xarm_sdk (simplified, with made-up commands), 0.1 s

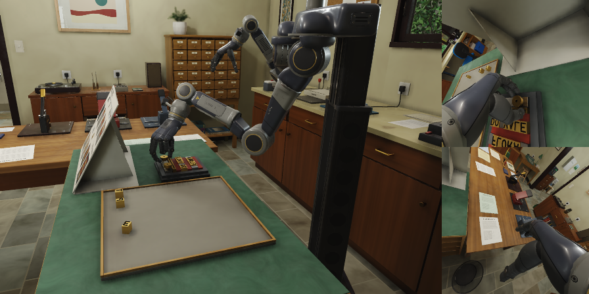R 340 -402 311, 0 0 -100, 97 -26 0, 96, tips 15 -12 123, 21 106 124, 4 106 125, -13 107 122, -28 104 102. L 536 102 49, -4 -5 -100, -66 -75 6, 35, tips 15 -22 124, 23 -72 126, 6 -72 125, -10 -41 66, -22 -40 59. Base. Camera 297 1156 446, 3 -95 -32, -100 -4 2
right.set_servo_cartesian([340.4, -401.7, 311.4, -179.9, 0.3, 75.2])
right.set_gripper_position(850)
right.move_thumb(15.0, -12.1, 123.1)
right.move_index(21.1, 105.7, 124.2)
right.move_middle(3.9, 106.3, 125.3)
right.move_ring(-12.6, 106.7, 121.6)
right.move_little(-28.2, 104.4, 102.2)
left.set_servo_cartesian([535.6, 101.8, 48.7, 176.4, -0.4, -41.4])
left.set_gripper_position(312)
left.move_thumb(15.0, -21.8, 124.4)
left.move_index(23.5, -72.3, 125.7)
left.move_middle(6.2, -71.7, 125.0)
left.move_ring(-9.7, -40.7, 65.5)
left.move_little(-21.8, -39.7, 58.9)
base.move(0.0, 0.0, 0.0)

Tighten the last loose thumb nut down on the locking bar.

right.set_servo_cartesian([339.9, -401.2, 311.7, -179.9, 0.3, 75.2])
right.move_thumb(14.9, -12.0, 123.1)
left.set_servo_cartesian([535.3, 102.2, 48.7, 176.3, -0.2, -41.1])
left.set_gripper_position(313)
left.move_thumb(14.7, -21.7, 124.3)
left.move_index(23.4, -72.5, 125.7)
left.move_middle(6.2, -72.4, 125.0)
left.move_ring(-9.7, -40.8, 65.7)
left.move_little(-20.8, -38.7, 59.7)
base.move(-0.1, 0.1, 0.0)
